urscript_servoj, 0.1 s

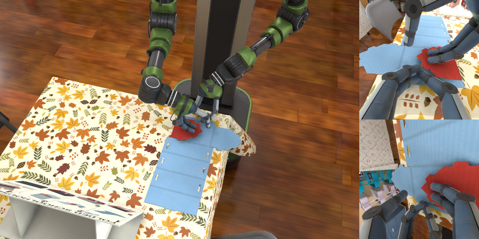R joints -8 6 87 74 -83 96, 500 24 46, 1 57 -82, -1 -82 -57, 46, tips 0 -32 146, 12 31 146, -12 31 147. L joints -32 -23 110 30 -29 82, 448 29 25, 80 -1 -61, -1 -100 0, 0, tips 0 3 144, 12 -5 146, -12 -5 145. Torso joints 577. Base. Camera 1273 120 1113, -59 -13 -80, -25 97 3
servoj([-0.1414, 0.1083, 1.5225, 1.2918, -1.4407, 1.6669]) # right
rq_move(162) # right
set_thumb([0.000, -0.032, 0.146]) # right
set_index([0.012, 0.031, 0.146]) # right
set_middle([-0.012, 0.031, 0.147]) # right
servoj([-0.5536, -0.4099, 1.9254, 0.5233, -0.4993, 1.4289]) # left
rq_move(255) # left
set_thumb([0.000, 0.003, 0.144]) # left
set_index([0.012, -0.005, 0.146]) # left
set_middle([-0.012, -0.005, 0.145]) # left
set_torso([0.577])
set_base([0.000, 0.000, 0.0000])

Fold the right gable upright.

servoj([-0.1199, 0.1033, 1.5885, 1.2888, -1.4779, 1.7200]) # right
set_thumb([0.000, -0.032, 0.145]) # right
servoj([-0.5515, -0.4073, 1.9099, 0.5367, -0.5007, 1.4210]) # left
set_thumb([0.000, 0.002, 0.144]) # left
set_index([0.012, -0.004, 0.145]) # left
set_middle([-0.012, -0.004, 0.146]) # left
set_base([0.000, 0.000, 0.0002])
